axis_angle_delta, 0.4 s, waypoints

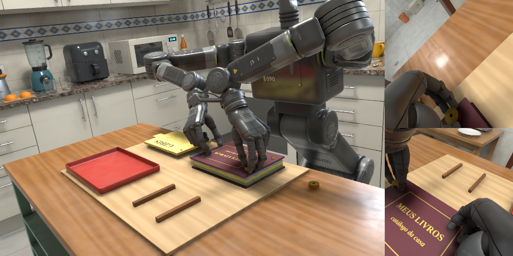R 430 -4 56, -13 46 -88, 96 27 0, 34, tips 16 13 124, 15 80 126, 6 44 74, -10 40 67, -22 39 60. L 479 168 58, 0 0 -100, -23 -97 0, 17, tips 14 -30 124, 24 -62 125, 6 -62 124, -10 -43 56, -22 -42 51. Base. Camera 1057 673 395, -61 -74 -29, -75 66 -12

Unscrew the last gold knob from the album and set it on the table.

right position: -0.1 -0.1 -0.4; rotation: -0.94 -0.10 0.33 0.2; gripper: 3.4; thumb: -0.5 -0.1 0.0; index: 0.0 0.0 0.0; middle: 0.0 0.0 0.0; ring: 0.0 0.0 0.0; little: 0.0 0.0 0.0
left position: 0.0 0.1 0.0; rotation: 0.00 0.00 1.00 30.9; gripper: 0.2; thumb: 0.3 -1.3 -0.3; index: -0.1 0.5 -0.2; middle: 0.0 0.3 -0.1; ring: 0.1 0.1 0.0; little: 0.1 0.0 0.1
base: 0.0 0.0 0.0
